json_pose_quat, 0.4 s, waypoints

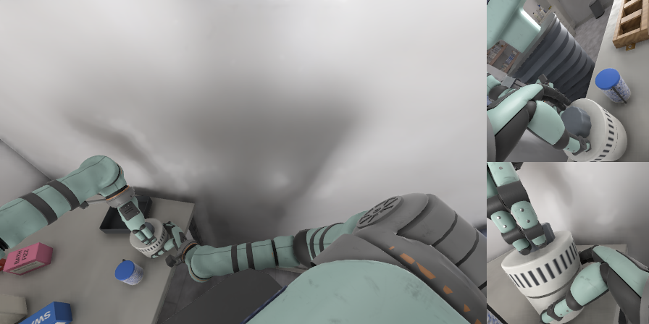R 409 62 827, 43 80 -42, 88 -47 0, 81, tips 13 -9 104, 18 86 105, 4 85 106. L 410 74 914, 0 -1 -100, 97 23 -1, 61, tips 13 -2 104, 18 -76 105, 3 -76 105. Base. Camera 84 -43 1461, 55 -38 -75, -54 -84 3
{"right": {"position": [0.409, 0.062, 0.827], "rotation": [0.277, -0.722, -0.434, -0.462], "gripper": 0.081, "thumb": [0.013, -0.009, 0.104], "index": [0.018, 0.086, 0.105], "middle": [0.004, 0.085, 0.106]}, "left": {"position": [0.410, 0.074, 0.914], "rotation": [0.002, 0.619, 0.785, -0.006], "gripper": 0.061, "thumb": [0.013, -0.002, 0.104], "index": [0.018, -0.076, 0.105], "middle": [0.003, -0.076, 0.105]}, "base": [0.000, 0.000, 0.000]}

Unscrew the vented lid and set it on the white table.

{"right": {"position": [0.409, 0.061, 0.827], "rotation": [0.277, -0.723, -0.434, -0.461], "gripper": 0.067, "thumb": [0.013, 0.036, 0.104], "index": [0.017, 0.061, 0.108], "middle": [0.003, 0.063, 0.105]}, "left": {"position": [0.412, 0.076, 0.914], "rotation": [0.000, 0.887, 0.461, -0.002], "thumb": [0.013, -0.002, 0.105], "middle": [0.004, -0.076, 0.105]}}
